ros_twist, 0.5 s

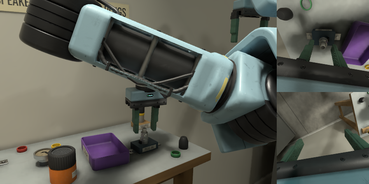R 428 -59 329, 0 0 -100, 0 100 0, 110. L 426 315 67, 10 0 -100, -3 100 0, 46. Base. Camera -152 555 298, 92 -35 -19, -36 -93 0

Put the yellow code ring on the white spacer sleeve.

right_twist: {linear: {x: 0.000, y: 0.000, z: 0.000}, angular: {x: 0.00, y: 0.00, z: 0.00}}
right_gripper: {position: 0.110}
left_twist: {linear: {x: 0.052, y: 0.131, z: 0.064}, angular: {x: 0.00, y: 0.04, z: 0.00}}
left_gripper: {position: 0.046}
cmd_vel: {linear: {x: 0.000, y: 0.000}, angular: {z: 0.000}}
